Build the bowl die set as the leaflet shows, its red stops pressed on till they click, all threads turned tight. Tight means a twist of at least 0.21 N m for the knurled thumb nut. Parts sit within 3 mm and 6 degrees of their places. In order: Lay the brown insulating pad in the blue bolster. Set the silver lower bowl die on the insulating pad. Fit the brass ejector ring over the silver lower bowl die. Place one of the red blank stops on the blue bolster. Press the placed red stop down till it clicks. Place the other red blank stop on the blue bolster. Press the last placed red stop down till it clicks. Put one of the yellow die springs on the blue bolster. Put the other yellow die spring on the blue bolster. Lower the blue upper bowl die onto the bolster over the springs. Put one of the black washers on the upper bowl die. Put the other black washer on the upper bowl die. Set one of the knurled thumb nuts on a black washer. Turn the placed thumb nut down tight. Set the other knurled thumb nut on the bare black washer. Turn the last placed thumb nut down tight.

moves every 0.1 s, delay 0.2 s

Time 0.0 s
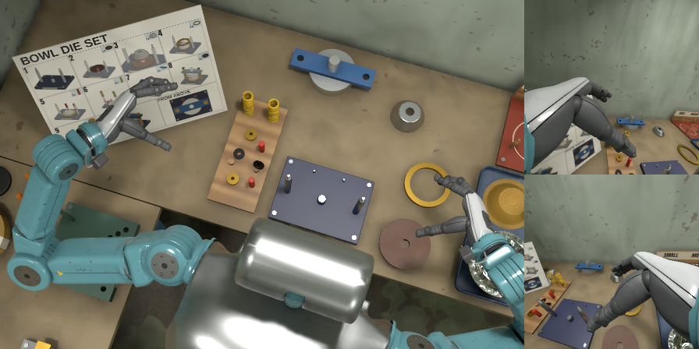C574 R578805319432567529541501591096t515488623i521606624m504606625e630833253 L450785360585553504491522403096t515512623i521394624m504394625e379822296

hold
B500495505
B500482517
B501467530
B502458538
B502460536
B501471526
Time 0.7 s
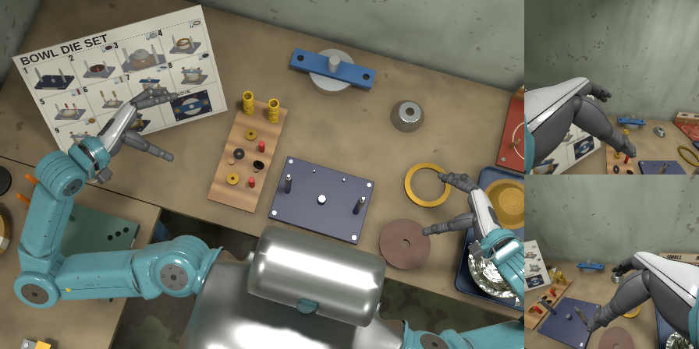C574 R582805320430567525535501594096t515488623i521606624m504606625e636833257 L451785353585553510498522402096t515512623i521394624m504394625e384822287

B500488512
hold
hold
hold
hold
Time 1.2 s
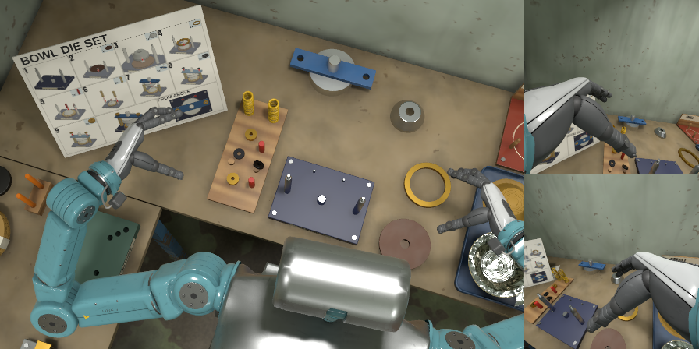C574 R586805322429567520528501596096t515488623i521606624m504606625e647833263 L454786346584553515504522402096t515512623i521394624m504394625e393822273

hold
hold
R500498500e502495496 L500498499
R500492499e506483486 L500492499e500501510
R499483498e507471479 L499484498e500498517
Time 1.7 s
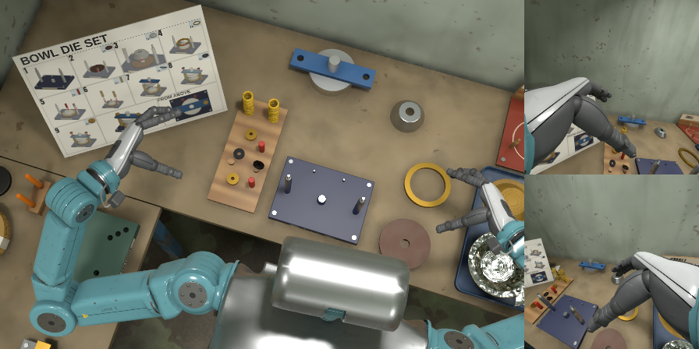C574 R586805322429567520529501596096t515488623i521606624m504606625e646833263 L454785346584553515504522402096t515512623i521394624m504394625e392822274

R499477498501500500500e506464478 L499477498501500500500e500491517
R500473499e505462483 L500473499e499484518
R500475500e503466488 L500474500e499483516
R500478501e501471490 L500478501e500483510
R500480500e500475490 L500481500e500483505
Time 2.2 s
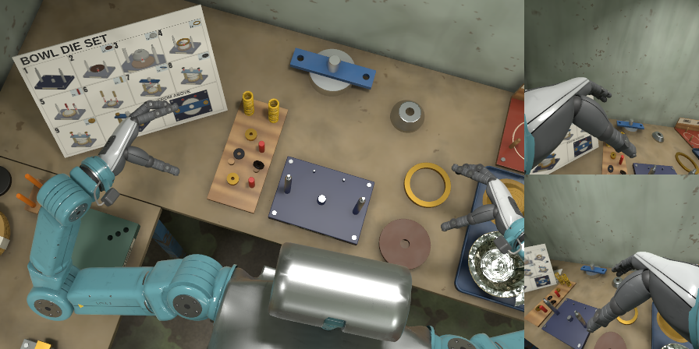C574 R586794321429567521529501596096t515488623i521606624m504606625e650818255 L454774345584552516504523403096t515512623i521394624m504394625e392818281

R500480500e499475492 L500480500e500483505
R501481500e499475492 L500480501e501483506
R501481501e499475492 L501481501e501483506
R500482501e499475492 L501482501e502485507
R500486501499500500500e499477490 L500486501499500500500e504488506
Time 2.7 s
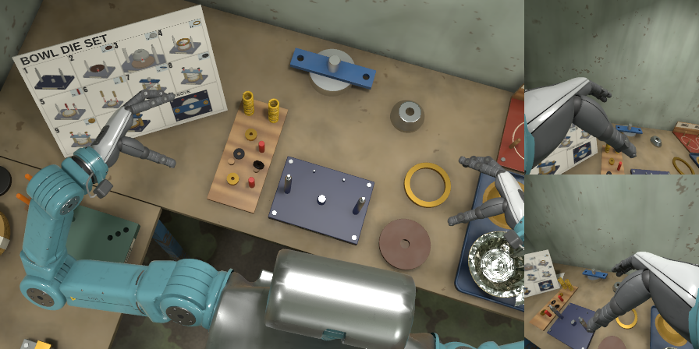C574 R586783321429567521529501596096t515488623i521606624m504606625e650804250 L453763346584552515504522403096t515512623i521394624m504394625e392809285

R500494501e500484491 L500493502e505495507
R501499501e501493494 Le503501506
hold
hold
hold
